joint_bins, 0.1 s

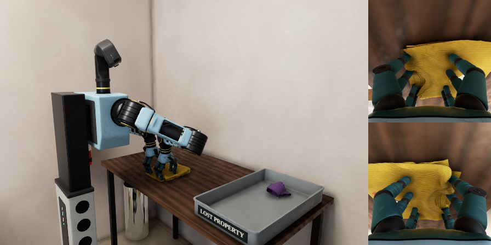R joints 60 36 -91 117 54 -76 -97, 364 -47 26, 11 13 -98, -99 -1 -11, 71, tips 18 -44 131, 19 44 131, -19 44 131, -19 -44 131. L joints 52 37 -84 118 -129 80 80, 361 53 26, 11 -13 -99, 99 0 11, 72, tips 18 44 131, 19 -44 131, -19 -44 131, -19 44 131. Torso joints 740. Base. Camera -402 -1123 562, 63 76 -18, 77 -64 0

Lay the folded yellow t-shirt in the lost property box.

128 128 128 127 128 128 128 163 128 128 128 128 128 128 128 128 128 128 128 128 128 128 128 127 128 128 128 164 128 128 128 128 128 128 128 128 128 128 128 128 128 128 128 128
